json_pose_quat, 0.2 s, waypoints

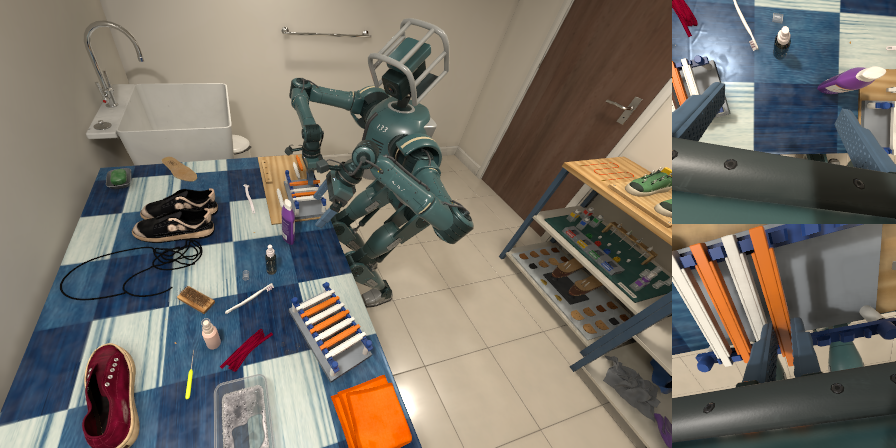R 367 6 844, -1 0 -100, 1 -100 0, 15. L 428 369 1015, 50 -8 -86, -18 -98 -1, 110. Base. Camera 622 1001 1594, -27 -67 -69, -96 28 10
{"right": {"position": [0.367, 0.006, 0.844], "rotation": [0.002, -1.000, -0.005, 0.003], "gripper": 0.015}, "left": {"position": [0.428, 0.369, 1.015], "rotation": [0.020, 0.961, -0.087, 0.260], "gripper": 0.110}, "base": [0.000, 0.000, 0.000]}

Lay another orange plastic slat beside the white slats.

{"right": {"position": [0.367, 0.005, 0.833], "rotation": [0.004, -1.000, -0.005, -0.002], "gripper": 0.012}}
